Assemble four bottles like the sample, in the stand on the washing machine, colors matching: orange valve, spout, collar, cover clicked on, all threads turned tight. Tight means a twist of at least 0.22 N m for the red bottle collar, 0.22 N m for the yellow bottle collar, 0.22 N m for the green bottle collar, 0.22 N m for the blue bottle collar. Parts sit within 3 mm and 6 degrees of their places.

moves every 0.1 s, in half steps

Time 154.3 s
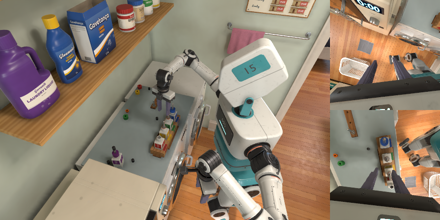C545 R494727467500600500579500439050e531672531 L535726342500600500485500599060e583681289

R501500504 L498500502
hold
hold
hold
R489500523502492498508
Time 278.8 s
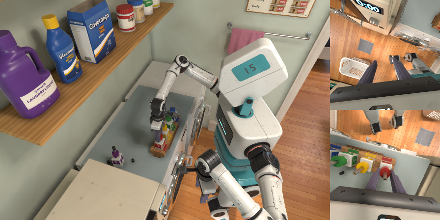C545 R487749435500600499465499406037e518665502 L535726342500600500485500599060e583681289

R500502502502614500500
R500502500502614500500
R500502500502614500500e512472481
R500500500502614500500
R500500500502614500500
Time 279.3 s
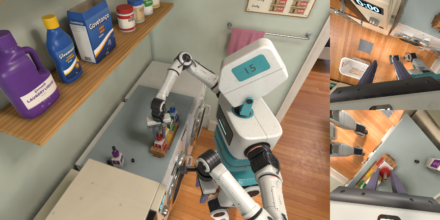C545 R487749435500600500403500477037e521658498 L535726342500600500485500599060e582681289

R500502500500588500500
R500500502500542500500
hold
R500500500
hold
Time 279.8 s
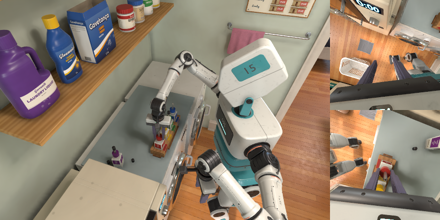C545 R487749435500600500402500517037e522655496 L535726342500600500485500599060e582681289

hold
hold
R502500500
hold
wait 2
R500500500500500498510
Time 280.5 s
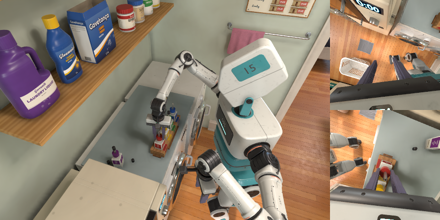C545 R487749435500600500401500517037e522655496 L535726342500600500485500599060e582681289

R500500500500500498509
hold
R502500500
hold
hold
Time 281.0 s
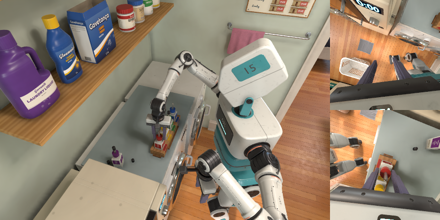C545 R487749435500600500401500517046e522655496 L535726342500600500485500599060e583681289

R500500500500474500500
R500500500500428500500
R500500500500396500500
R498500500500388502500
R498500500500386502500e490520510
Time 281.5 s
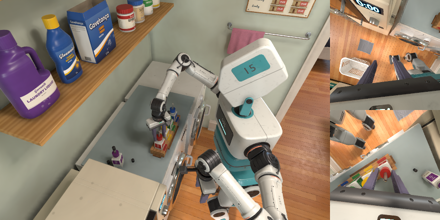C545 R487749435500600500413500450046e519660499 L535726342500600500485500599060e583681289

R500500500500386500500
R500500500500386500500
R500502500500386500500
R500502500500386500500
R500500500500386500500e493518508
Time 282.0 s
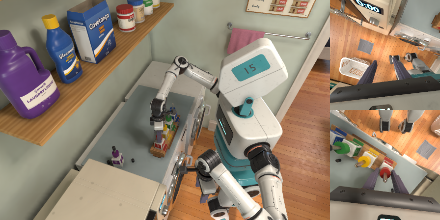C545 R487749435500600500516500401046e517667502 L535726342500600500485500599060e583681289

R500500500500386500500
R500500500500386500500
R500500500500386500500
R500500500500386500500e495516505
R500500500500386500500
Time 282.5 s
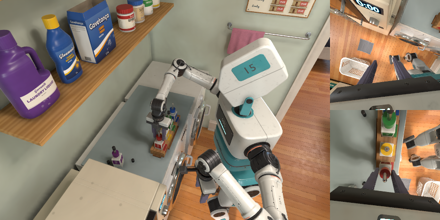C545 R487749435500600500595500469046e515672504 L535726342500600500485500599060e583680289

R502500500500386500500
R500500500500386500500e497514503
R500502500500386500500
R500500500500386500500
R500500500500386500500
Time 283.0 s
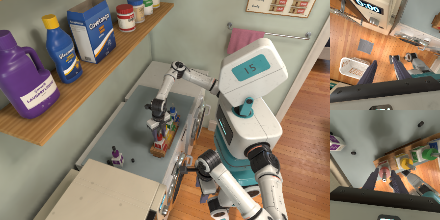C545 R487749435500600500571500571046e514677505 L535726342500600500485500599060e583681289

R500500500500386500500e495512497
R500500500502386500500
R500500500500386500500
R500500500500386500500e498510500
R500500500500386500500
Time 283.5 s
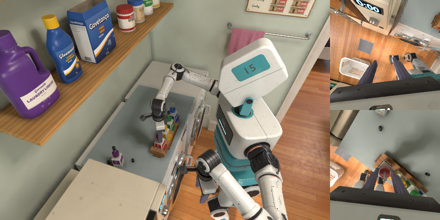C545 R487749435500600500469500595046e513681506 L535726342500600500485500599060e583681289

R500500498500386500500
R500500500500412500487
R500500500500458500500
hold
R500500500
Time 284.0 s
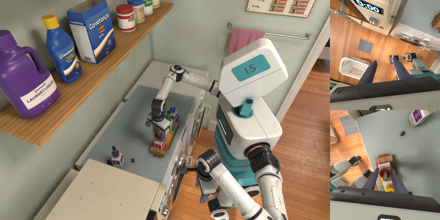C545 R487749435500600500426500568046e512683506 L535726342500600500485500599060e583681289

hold
hold
R500500500500526500500
R500500500500572500500e502488498
R500500500500604500500
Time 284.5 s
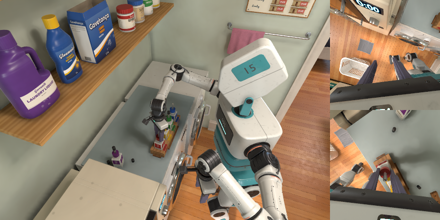C545 R487749435500600500446500584037e513682506 L535726342500600500485500599060e583681289

R500500500500614500500
R500500502502614500500e503484497
R500500502502614500500
R500500502500598500500
R500500502500566500500
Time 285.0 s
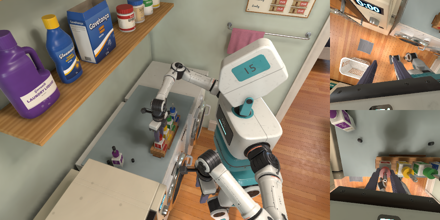C545 R487749435500600499551501586037e513679506 L535726342500600500485500599060e583681289

R500500502502544498500
R500500502502538498500e501490496
R500500500500538500500
R500500502500538500500
R500500502502556500500
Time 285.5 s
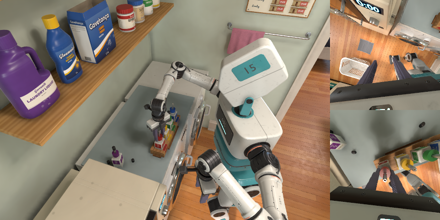C545 R487749435500600499577500564037e514677505 L535726342500600500485500599060e583681289

R500500500502586500500
R500500500502590500500e503486493
R500500502500566500500
R500500502500544500500
R500500502500538500500
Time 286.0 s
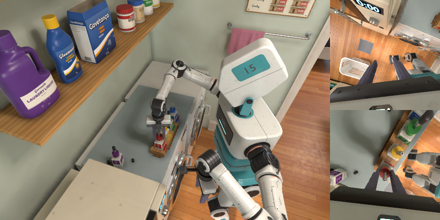C545 R487749435500600499600500504037e514675505 L535726342500600500485500599060e583681289

R500500500502538500500
R502500500502538500500
R502500500500554500500e503486495
R500500502500586500500
R500500502500608498500
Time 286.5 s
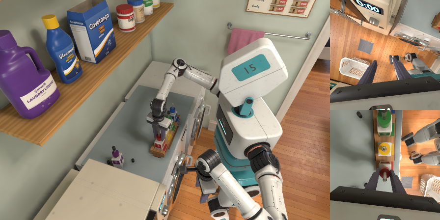C545 R487750435500600500582500443037e515672504 L535726342500600500485500599060e582680289

R500502500500614498500e507480492
R502502500502614500500
R502502500502614500500
R500500500500596500500
R500500500500566500500
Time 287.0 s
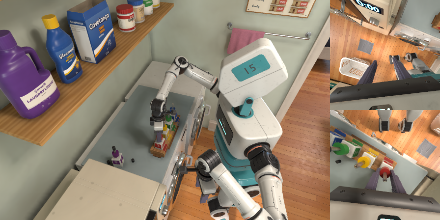C545 R487750435500600500497500400037e517667502 L535726342500600500485500599060e582681289

R500500500500544500500
R500500500500538500500
R500500500500538500500
R500500500500538500500e505486495
R500500500500556500500
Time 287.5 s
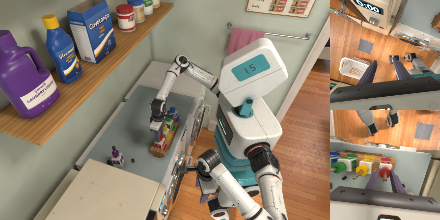C545 R487750435500600500463500407037e518665501 L535726342500600500485500599060e583681289

R500500500500586500500
R502502500500606500500
R502502500500612500500
R500500500500596498500e511476483
R500500500500566498500
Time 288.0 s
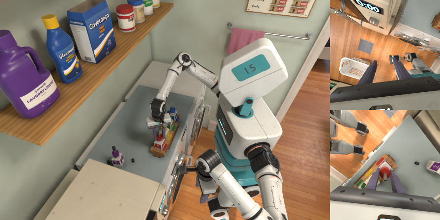C545 R487750435500600499402500478037e520659498 L535726342500600500485500599060e582681289

R500500500502546500500
R502500500502538500500
R500500502500538500500
R500500502500538500500
R500500502500528500500
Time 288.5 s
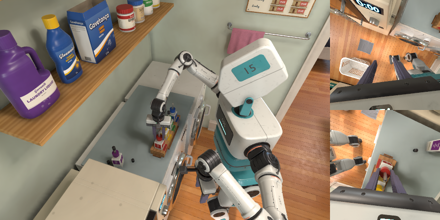C545 R487750435500600499401500515037e522656497 L535726342500600500485500599060e583681289

R502500500502512500500
hold
hold
R500500502500500498500
hold
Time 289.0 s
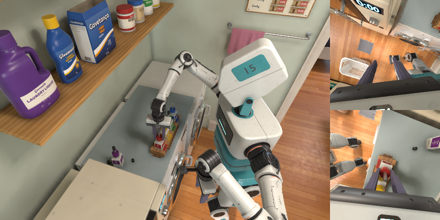C545 R487750435500600500402500518037e522656496 L535726342500600500485500599060e583681289

hold
hold
R500500500502500500510
R500500500500500500509
hold
hold
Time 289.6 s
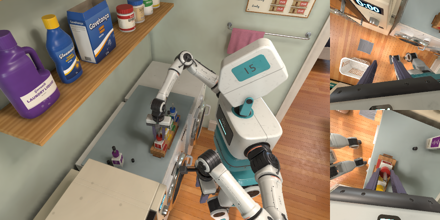C545 R487750435500600499402500518037e522656496 L535726342500600500485500599060e583681289

hold
hold
hold
hold
R500500500500474500500
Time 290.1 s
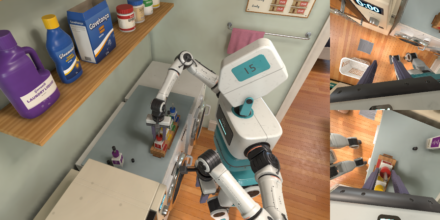C545 R487750435500600500402500518046e522656496 L535726342500600500485500599060e583681289

R500500500500428500500
R500500500500396500500
R500500500500386500500
R500500500500386500500
R500500500500386500500
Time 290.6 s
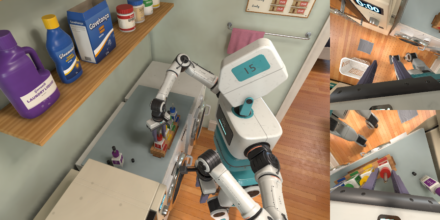C545 R487750435500600500426500433046e518663500 L535726342500600500485500599060e583681289

R500500500500386500500e492518508
R500500500500386502500
R500500500500386500500
R500502500500386500500
R500502500500386500500
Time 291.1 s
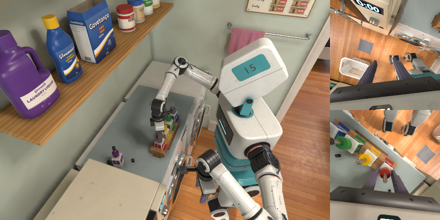C545 R487750435500600500526500404046e516669503 L535726342500600500485500599060e583681289

R500500500500386500500e495516505
R500500500500386500500
R500500500500386500500
R500500500500386500500
R500500500500386500500e497514505
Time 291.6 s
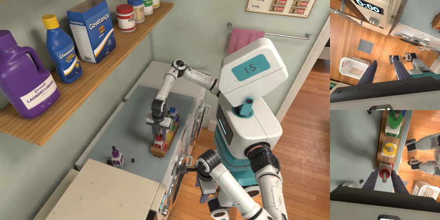C545 R487750435500600500598500480046e514674504 L535726342500600500485500599060e583681289

R500500500500386500500
R500500500500384500500
R500500500500384500500
R500500500500386498500e498508502
R500500500500386500500
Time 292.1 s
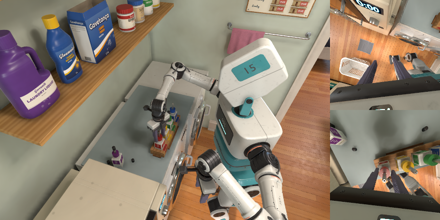C545 R487750435500600500562500578046e514678505 L535726342500600500485500599060e583681289

R500500500500386500500
R500502500502386500500
R500500500500386500500
R500500500500386500500e498508500
R500500500500386500500
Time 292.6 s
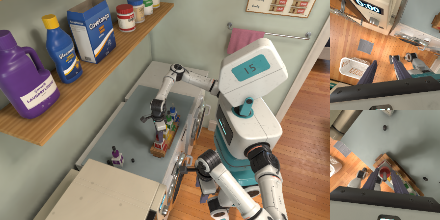C545 R487750435500600500469500595046e513682506 L535726342500600500485500599060e583681289

R500500500500412500485
R500500500500458500500
R500500500
hold
hold
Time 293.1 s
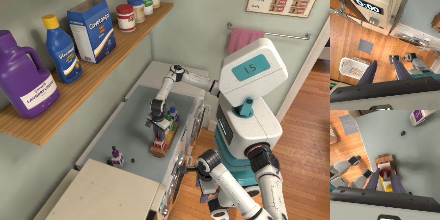C545 R487750435500600500426500567037e512683506 L535726342500600500485500599060e583681289

hold
R500500500500526500493
R500500500500570500504
R500500500500600500500e504484501
R500500500500610500500
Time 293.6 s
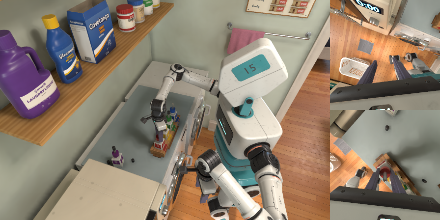C545 R487750435500600500464501593037e513682506 L535726342500600500485500599060e583681289

R500500500500612500500
R500500502502610500500
R500500502502610500500
R500502502502612500500e503484497
R500500502500612500500
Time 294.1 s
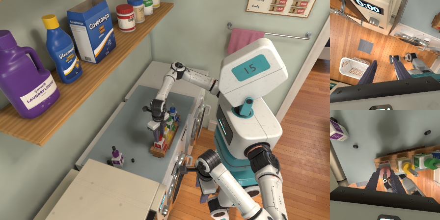C545 R487750435500600499572500569037e513679505 L535726342500600500485500599060e583681289

R500500502502610500500
R500500502502610500500e502484491
R502502502502610498500
R503502503500600498500
R500500502500578500500e505482497
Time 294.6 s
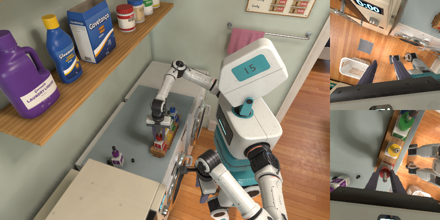C545 R487750435500600499599500487038e514675505 L535726342500600500485500599060e582681289

R502500502502562498500
R502500500500558500490
R502500500500544500504
R502500502500522498500
hold
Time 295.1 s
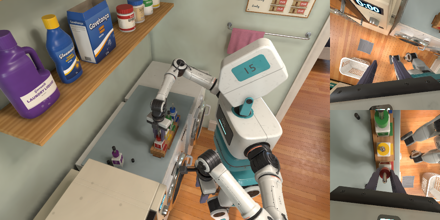C545 R487750435500600500585500448037e515672504 L535726342500600500485500599060e583681289

hold
hold
R502500500500504500500
hold
hold
R500500500500504500513
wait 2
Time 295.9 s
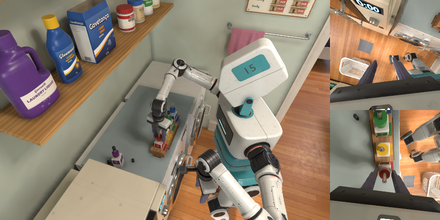C545 R487750435500600500584500446050e515672504 L535726342500600500485500599060e583681289

hold
R500486500
R500460500
R500430500500500500486
R500404500
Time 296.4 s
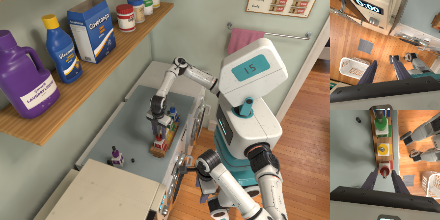C545 R487742435500600500584500446050e516669504 L535726342500600500485500599060e582681289

R495404495502492498500
R484424491503478497500
R470458484507464496500
R456490479509450496500
R447516475512440497500e480512429
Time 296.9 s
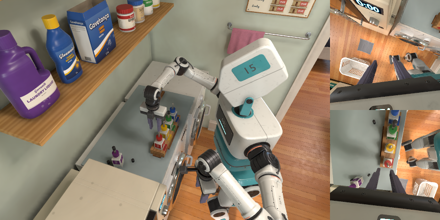C545 R482725432502600504593500464036e516665494 L535726342500600500485500599060e582681289

R445532473514436499500
R445544473513434501500
R441552474513434503500
R439560474511436506500
R440568470511436506500
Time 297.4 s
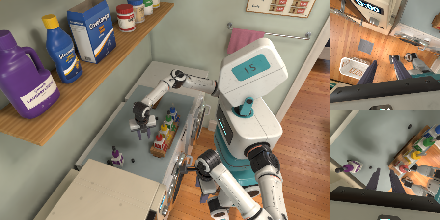C545 R465737424495599516595499531036e511673475 L535726342500600500485500599060e583680289

R440578470512436508500
R438588470510434510500
R441592472508438510500
R449592474506448509500
R462578477504460507500
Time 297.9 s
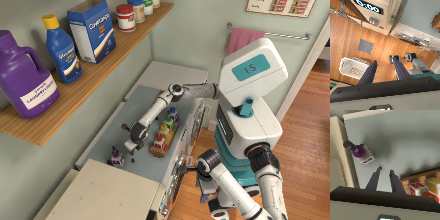C545 R451758417480596519566499575036e509687464 L535726342500600500485500599060e583680289

R474554485501474506500
R486530493501486504500
R496514499
hold
hold
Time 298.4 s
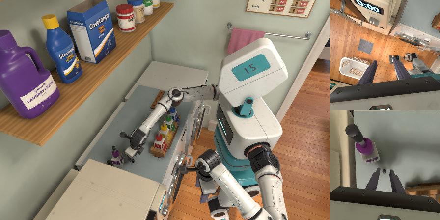C545 R446769415474595517552499585036e509692462 L535726342500600500485500599060e583680289

hold
R498514498
R498528498
R498534500
R500532500
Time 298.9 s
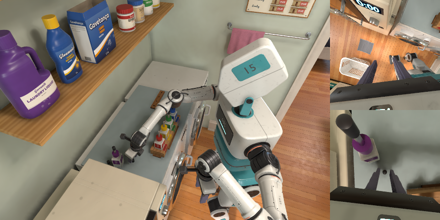C545 R446774415474595517553499585036e509695461 L535726342500600500485500599060e583680289

R500526500
R500518500
R500508500
hold
hold
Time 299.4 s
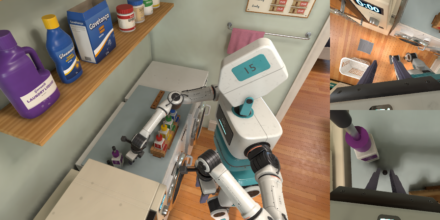C545 R446778415474595517553500585036e509697461 L535726342500600500485500599060e583680289

R498500500500500500464
hold
hold
hold
hold
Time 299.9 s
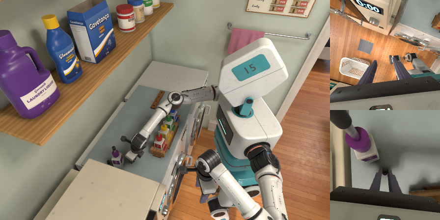C545 R446778415474595517553500585017e509697461 L535726342500600500485500599060e583680289

hold
hold
hold
R504474501500498500500
R509446504500496500500
R523418513500492500500
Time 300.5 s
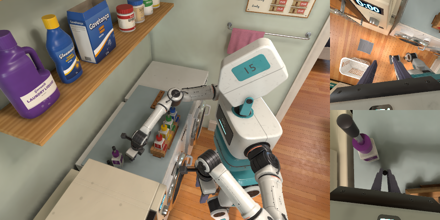C545 R447770415473595516551500586017e509693463 L535726342500600500485500599060e583680289

R542402522500484500500
R553398527500480500500e506418576
R562400532500478498500
R567404535501476496500
R569408536502476498500
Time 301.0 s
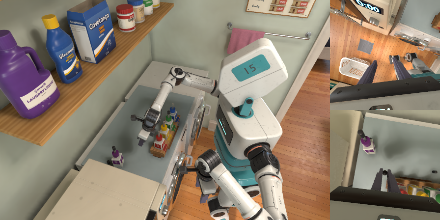C545 R463742424470595509532501595017e511673484 L535726342500600500485500599060e583681289

R574414537502474498500
R578420538502472498500
R576436539502472498500
R569456536502474498500
R553482525502480498500e522488544
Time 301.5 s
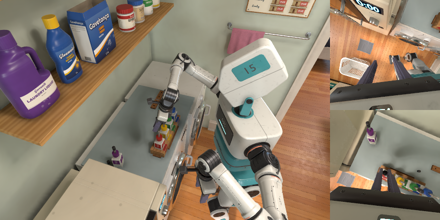C545 R481726433468595502509500600017e519663504 L535726342500600500485500599060e583681289

R534504517502488498500
R516510509500494498500
R504506501500498498500
hold
hold
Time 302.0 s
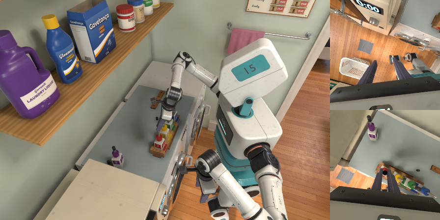C545 R486726435469595501503500600017e521663508 L535726342500600500485500599060e583681289

R500516500
R498532500
R498536500
R500532500
R500528500
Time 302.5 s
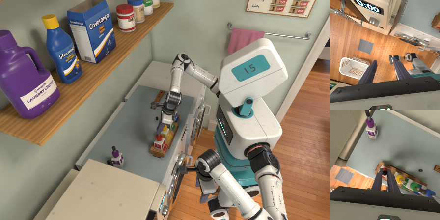C545 R486734435469595501503500600017e519666508 L535726342500600500485500599060e582681289

R500526500
R500526500
R500534502
R500534502
hold
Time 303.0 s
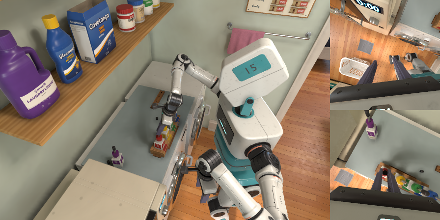C545 R486736435467594500503501600017e519667508 L535726342500600500485500599060e583681289

hold
R502522502
R502510502
R502502502
R502494500
R502492500
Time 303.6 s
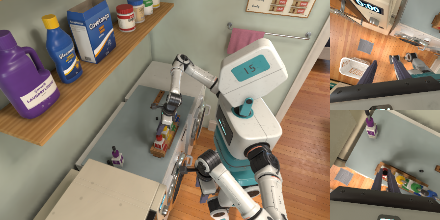C545 R486735435469595501503500600017e519667508 L535726342500600500485500599060e583681289

hold
hold
hold
R500504500
R500508500500500498513
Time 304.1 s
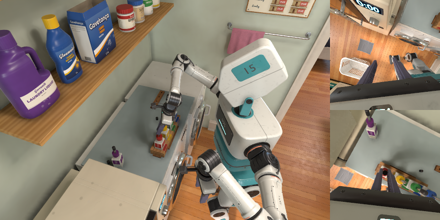C545 R486735435469595501503500600017e519667508 L535726342500600500485500599060e582681289

hold
hold
hold
hold
hold
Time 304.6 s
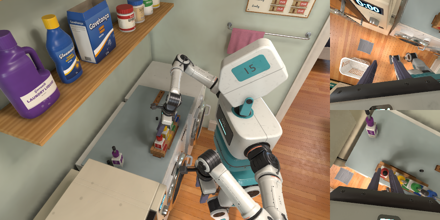C545 R486736435469595501503500600030e519668508 L535726342500600500485500599060e582681289

R500498500
R500480500e506486501
R501460504500500500530
R509456514500498498500
R519460531501496494500
